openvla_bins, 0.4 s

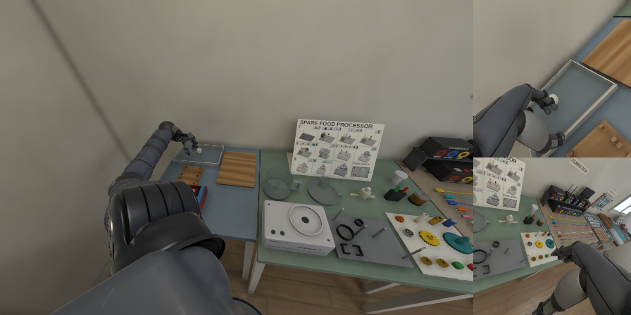R 489 179 262, 0 75 66, 81 -39 44, 96, tips 15 -12 123, 21 106 124, 4 106 125, -13 107 122, -28 104 102. L -254 -37 893, 0 76 65, -34 61 -71, 38, tips 15 -19 124, 23 -73 126, 6 -73 125, -10 -40 66, -21 -39 59. Base. Head 54 41. Camera 660, 0 -75 -66

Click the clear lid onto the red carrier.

128 128 128 128 128 128 255 128 128 128 128 128 128 128 128 128 128 128 128 128 128 128 139 104 176 129 104 107 99 128 127 128 128 128 128 128 128 128 128 128 128 128 128 128 128 128 128 128 128
